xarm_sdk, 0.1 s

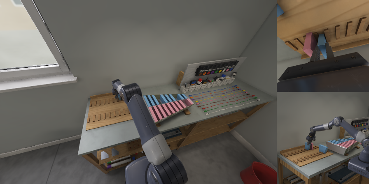R 769 142 95, 38 0 -93, -1 100 0, 21. Base. Camera 24 132 760, 73 -20 -65, -26 -97 0
arm.set_servo_cartesian([769.0, 141.8, 95.5, -179.7, 22.1, -179.4])
arm.set_gripper_position(161)
base.move(0.0, 0.0, 0.0)

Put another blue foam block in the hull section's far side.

arm.set_servo_cartesian([768.9, 141.9, 107.4, -179.7, 22.1, -179.4])
arm.set_gripper_position(138)
base.move(0.0, 0.1, 0.0)
